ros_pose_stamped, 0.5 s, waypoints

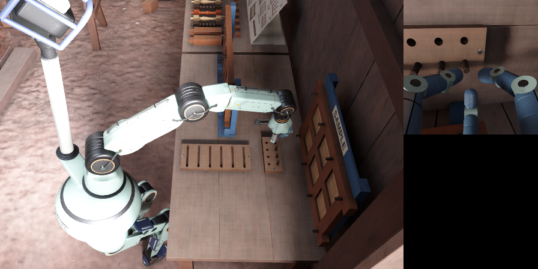R 605 -280 78, 15 5 -99, 93 34 16, 23, tips 0 -20 147, 17 9 147, -16 10 146. Base. Camera -199 -757 1289, 37 46 -81, 77 -63 0
pose: {position: {x: 0.6046, y: -0.2799, z: 0.0779}, orientation: {x: 0.570, y: 0.817, z: 0.067, w: 0.048}}
gripper: {position: 0.0226}
thumb: {thumb_x: 0.0000, thumb_y: -0.0195, thumb_z: 0.1467}
index: {index_x: 0.0168, index_y: 0.0094, index_z: 0.1467}
middle: {middle_x: -0.0163, middle_y: 0.0100, middle_z: 0.1464}
base: {forward: 0.0000, left: 0.0000, turn_left: 0.000}

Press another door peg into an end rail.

pose: {position: {x: 0.6022, y: -0.2815, z: 0.0473}, orientation: {x: 0.574, y: 0.815, z: 0.062, w: 0.048}}
gripper: {position: 0.0234}
index: {index_x: 0.0173, index_y: 0.0101, index_z: 0.1469}
middle: {middle_x: -0.0162, middle_y: 0.0099, middle_z: 0.1456}
